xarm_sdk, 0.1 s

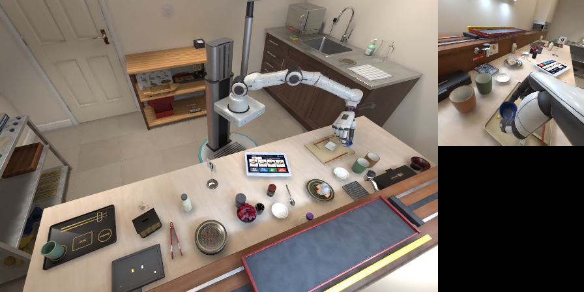R 782 301 87, 46 -3 -89, -5 -100 1, 30, tips 21 30 177, 21 99 179, 10 63 89, -14 60 80, -31 59 73. Base. Camera 931 -935 985, -53 45 -72, 65 76 0
arm.set_servo_cartesian([782.2, 301.2, 87.2, 179.4, -27.5, -2.7])
arm.set_gripper_position(186)
arm.move_thumb(21.4, 29.8, 176.9)
arm.move_index(20.9, 98.7, 178.5)
arm.move_middle(9.5, 63.0, 89.1)
arm.move_ring(-14.5, 60.2, 80.1)
arm.move_little(-31.1, 59.5, 72.5)
base.move(0.0, 0.0, 0.0)

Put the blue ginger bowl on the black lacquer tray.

arm.set_servo_cartesian([784.2, 251.4, 110.4, 179.3, -27.4, -4.5])
arm.set_gripper_position(89)
arm.move_thumb(22.3, 42.1, 175.0)
arm.move_index(22.5, 86.1, 176.2)
arm.move_middle(9.5, 62.6, 89.7)
arm.move_ring(-14.4, 59.8, 80.2)
arm.move_little(-30.4, 59.1, 72.8)
base.move(0.0, 0.1, 0.0)
